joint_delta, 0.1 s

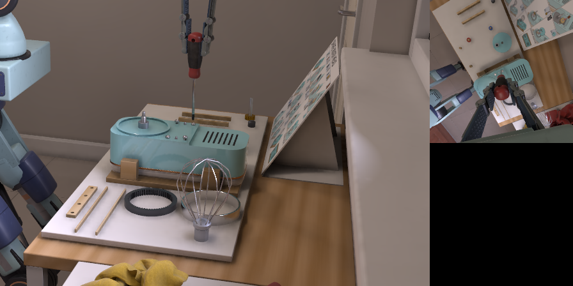R joints -22 20 -32 99 12 64 88, 497 -35 1029, -1 0 -100, 98 -22 -1, 31. Torso joints 329. Base. Camera 685 -1514 1366, -8 93 -35, 99 11 6

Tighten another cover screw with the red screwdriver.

R539494551498480498260491 B500500500
